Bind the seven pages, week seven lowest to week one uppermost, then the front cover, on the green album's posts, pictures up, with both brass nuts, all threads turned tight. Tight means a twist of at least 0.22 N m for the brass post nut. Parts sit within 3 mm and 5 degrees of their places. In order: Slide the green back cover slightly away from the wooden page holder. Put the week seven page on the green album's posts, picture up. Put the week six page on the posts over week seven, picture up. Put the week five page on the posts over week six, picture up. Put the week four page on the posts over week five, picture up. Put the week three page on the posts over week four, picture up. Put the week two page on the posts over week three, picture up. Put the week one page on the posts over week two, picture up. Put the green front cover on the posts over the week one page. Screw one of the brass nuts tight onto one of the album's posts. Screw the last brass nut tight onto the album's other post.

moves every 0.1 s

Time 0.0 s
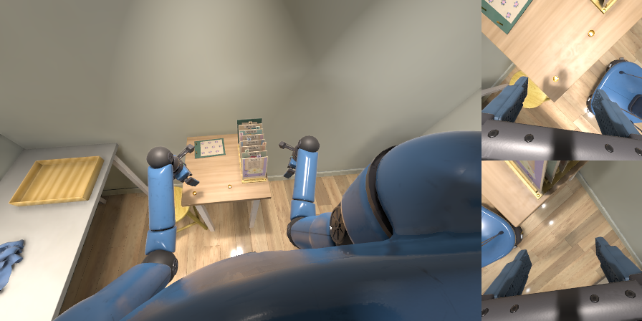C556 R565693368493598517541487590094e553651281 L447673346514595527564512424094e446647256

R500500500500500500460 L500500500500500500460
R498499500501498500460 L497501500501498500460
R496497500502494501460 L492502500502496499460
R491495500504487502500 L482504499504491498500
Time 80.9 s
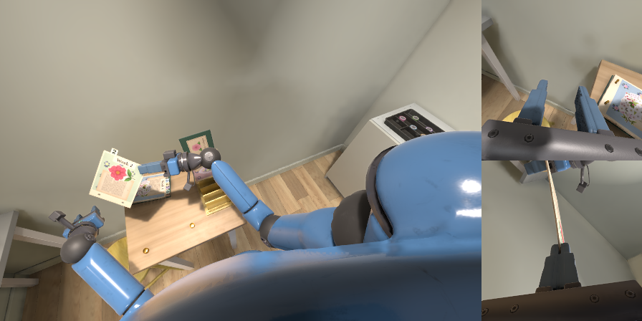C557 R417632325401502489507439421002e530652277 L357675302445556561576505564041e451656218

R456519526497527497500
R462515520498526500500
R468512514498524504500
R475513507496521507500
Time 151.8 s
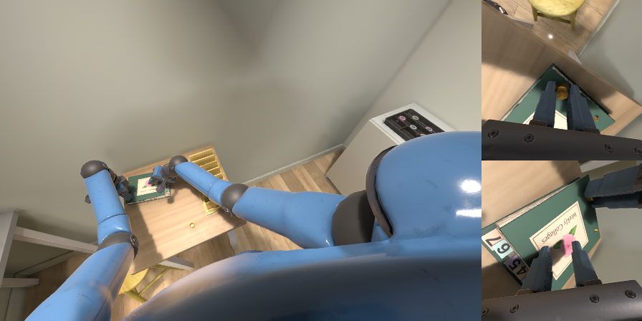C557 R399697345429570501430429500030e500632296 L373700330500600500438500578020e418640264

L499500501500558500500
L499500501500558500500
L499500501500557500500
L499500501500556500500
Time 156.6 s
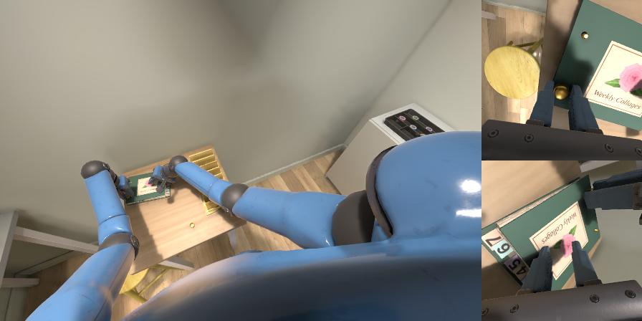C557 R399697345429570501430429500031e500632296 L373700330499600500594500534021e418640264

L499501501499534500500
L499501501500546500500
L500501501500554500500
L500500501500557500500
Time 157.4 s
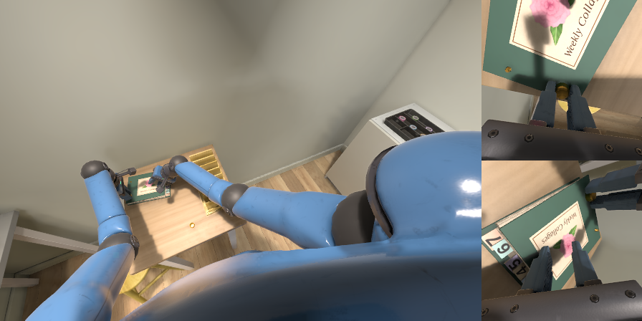C557 R400697345429570501430429500030e501632296 L373700330499600501535501406020e418640264

L500500501499528499500
L500500501499522500500
L500500501499520500500
R500501501500500500500 L500501501500495500500
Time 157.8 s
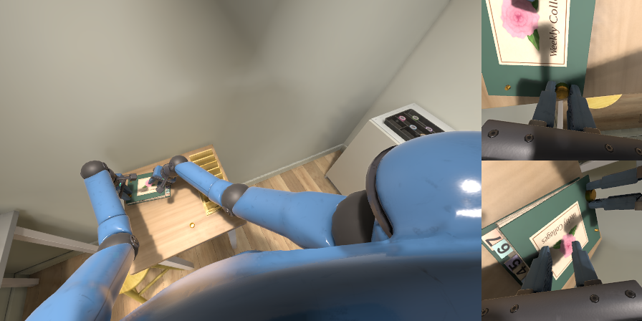C557 R400697345429570501430429500031e501632296 L373700330500600501509501400020e418640264

hold
R500502501
hold
hold
R501507500500500499500 L500501501500514500500
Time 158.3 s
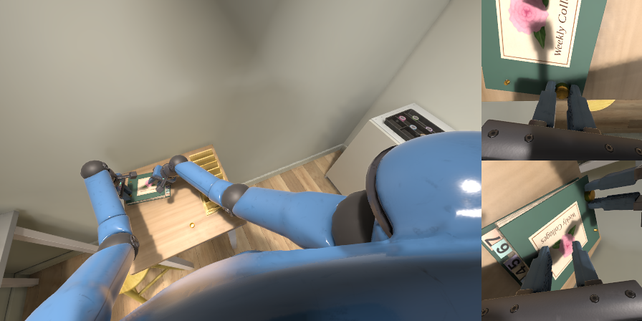C557 R400697345428570501430428500031e501632296 L373700330500600501518501402020e418640264

R503512500 L499501501500528500500
L499501501500534500500
L499501501500533500500
R502511500 L499501501500520500500
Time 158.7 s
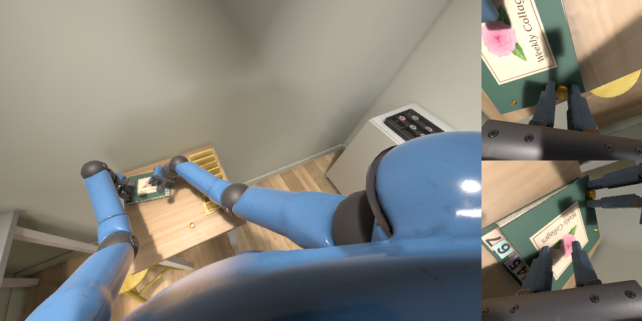C557 R399697345428570501430428500030e500632297 L373700330500600501470501405020e418640264

L499501501500507500500
R502511500500500498500
hold
L499501501500501500521
hold
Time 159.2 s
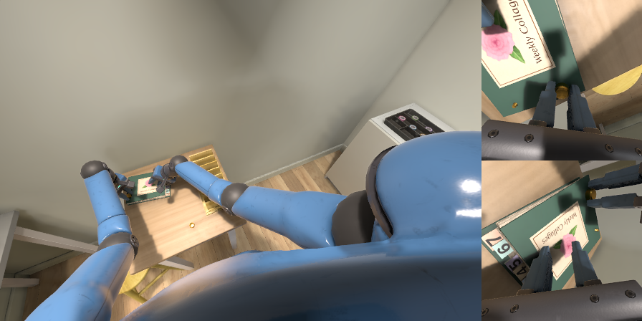C557 R399697345428570501430428500030e500632297 L373700330500600501467501405020e417640264

hold
hold
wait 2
R502510500
R502509500
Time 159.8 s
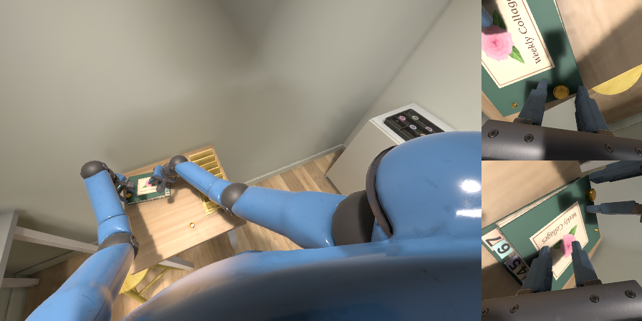C556 R398694349428570499430428499030e500628303 L371696333500600501469501405041e418637268

R502506500 L499500501
R502501501 L500497501500497499500
R503495503 L501494501500494499500
R507486509500502499500 L505490500500488500500
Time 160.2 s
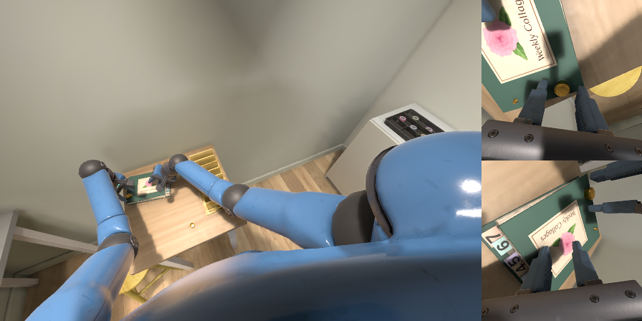C557 R401695346429571501429429501032e502633296 L374698330501600501474501404041e418640263

R511478516500503500500 L512487497501482501500
R517474524500505501500 L524488491503476501500
R522471532500507501500 L536492486504470501500
R527470534501507500500 L547496482504467500500
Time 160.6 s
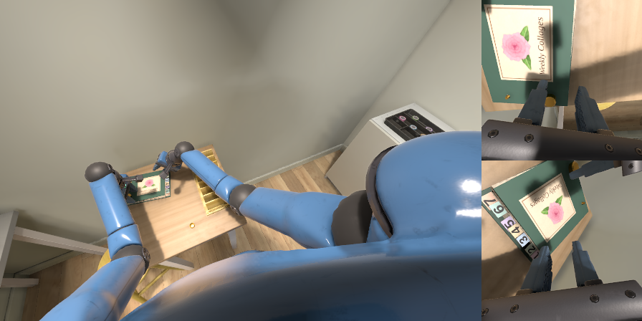C557 R408685356429570506430429506032e507635297 L383694326498600505507505400041e426646256

R530470534501507500500 L554498479504465499500
R530474530500507500500 L556500477503465498500
R526478524500507500500 L557500477501466497500
R519485517501505500500 L557500477500467496500
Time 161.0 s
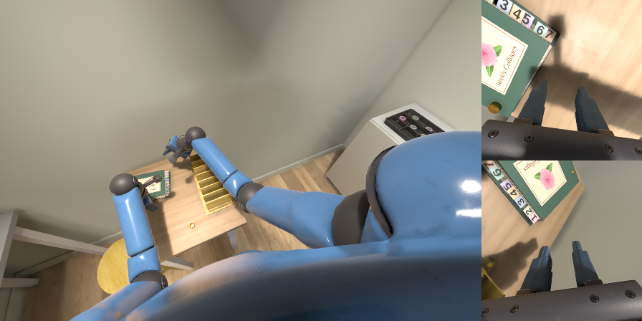C557 R422672369430570515431429514032e513638299 L410693315497600508562508422041e439654240

R511491510501503500500 L557501477499468496500
R505496504 L557501477498470496500
L557501477498471496500
L554502478497473497500
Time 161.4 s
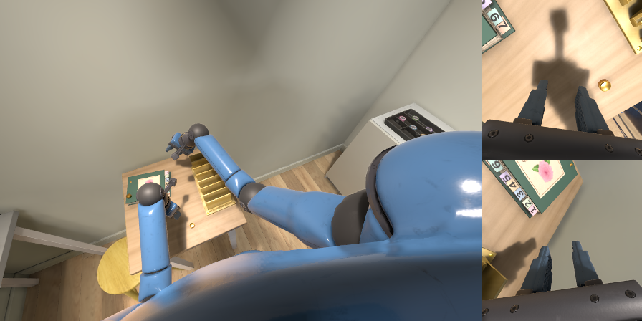C557 R424671371431570517431429515032e514638300 L435693304499600504590503457041e446656227

L549503480496476497500
L538507484497482498500
L526513489498488499500
L514518494499493499500
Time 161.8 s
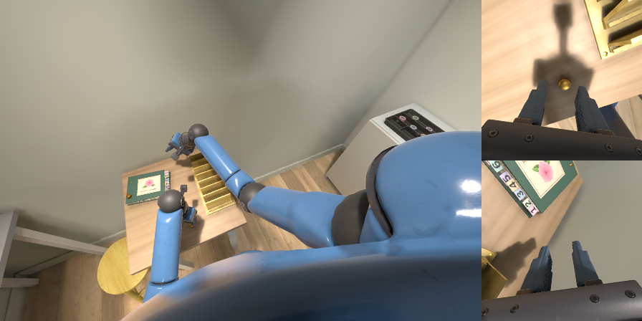C557 R424671371431570517431429514032e514638300 L449697298500600500598500481041e447656220

L505521498
L501520499
L500517499
L500512499
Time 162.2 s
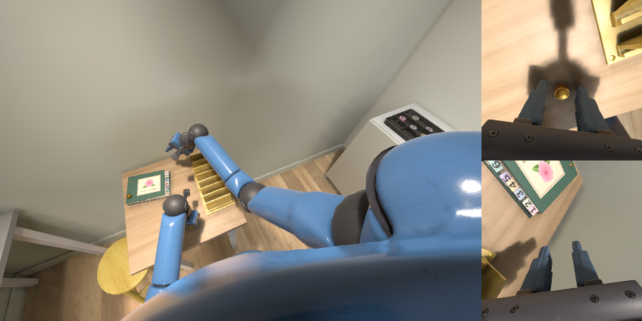C557 R424671371431570517431429514032e515638299 L450705297500600500598500482041e447656218

L500507499
L500503500
hold
hold
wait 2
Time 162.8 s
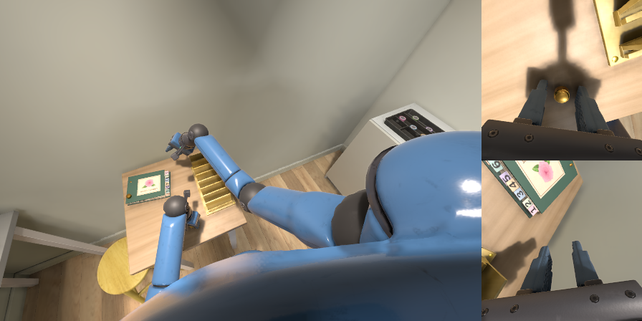C557 R424671371431570517431429514032e514638299 L450707297501600500598500482041e447656218

L501500500
hold
L501499499
hold
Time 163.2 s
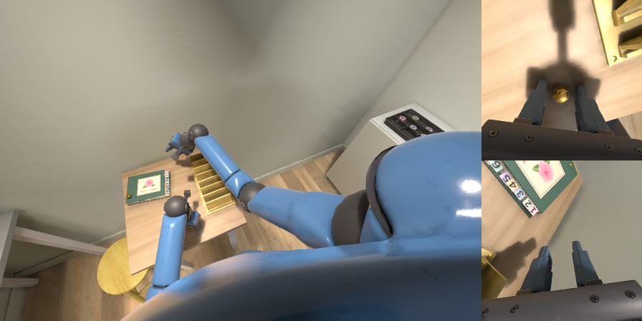C557 R424671371431570517431429514032e514638299 L450706297501600500598500482041e447656217

L500500500
hold
L500500500500500500460
L500500500500500500460
L500500500500500500460
L500499500500500500461
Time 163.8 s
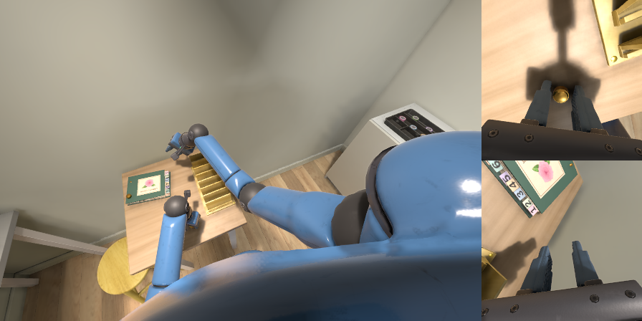C557 R424671371431570517431429514032e514638299 L450707297501600500598500482024e447656217

hold
hold
hold
L501497500
L501493500500501500500
